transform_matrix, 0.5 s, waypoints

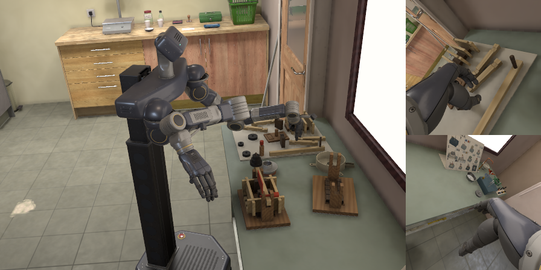R 322 -440 1119, 0 0 -100, 85 -53 0, 96, tips 15 -12 123, 21 106 124, 4 106 125, -13 107 122, -28 104 102. L 550 435 864, -1 -1 -100, -10 -100 1, 24, tips 15 -27 124, 24 -67 126, 6 -66 125, -10 -40 66, -21 -39 59. Base. Camera 708 -1459 1908, -30 83 -48, 95 31 -7
right matrix: 0.530 0.848 0.004 0.322 0.848 -0.530 0.000 -0.440 0.002 0.003 -1.000 1.119; gripper: 0.096; thumb: 0.015 -0.012 0.123; index: 0.021 0.106 0.124; middle: 0.004 0.106 0.125; ring: -0.013 0.107 0.122; little: -0.028 0.104 0.102
left matrix: 0.995 -0.096 -0.009 0.550 -0.096 -0.995 -0.006 0.435 -0.008 0.007 -1.000 0.864; gripper: 0.024; thumb: 0.015 -0.027 0.124; index: 0.024 -0.067 0.126; middle: 0.006 -0.066 0.125; ring: -0.010 -0.040 0.066; little: -0.021 -0.039 0.059
base: 0.000 0.000 0.000

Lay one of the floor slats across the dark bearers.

right matrix: 0.530 0.848 0.004 0.322 0.848 -0.530 0.000 -0.440 0.002 0.003 -1.000 1.118
left matrix: 0.994 0.110 -0.004 0.522 0.110 -0.994 0.001 0.483 -0.003 -0.001 -1.000 0.839; ring: -0.010 -0.042 0.065
